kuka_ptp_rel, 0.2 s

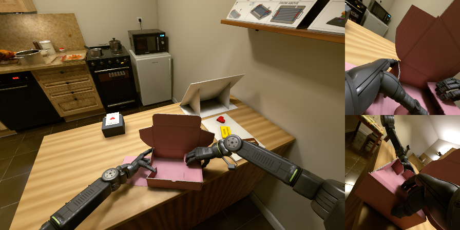R joints 42 48 -60 90 107 -51 -68, 483 -137 900, 4 25 -97, 13 96 26, 59, tips 13 7 105, 18 78 105, 3 79 105, -10 75 102, -23 76 91. L joints 20 33 -47 82 135 -20 -14, 522 49 895, -1 -98 -19, -100 0 7, 81, tips 24 25 96, 19 -112 91, 3 -109 100, -8 -31 49, -18 -32 45. Torso joints 803. Base. Head -4 39. Camera 137 -5 1484, 78 -5 -63, -7 -100 0

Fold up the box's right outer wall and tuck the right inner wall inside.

R: PTP_REL {A1 1.35, A2 -0.23, A3 -1.69, A4 0.25, A5 -3.33, A6 -0.51, A7 3.14}
R: GRIP(52.5)
R: SET_middle({middle_x 0.0, middle_y -1.2, middle_z 0.0})
R: SET_ring({ring_x 0.0, ring_y -1.1, ring_z 0.0})
R: SET_little({little_x -0.2, little_y -1.1, little_z -0.2})
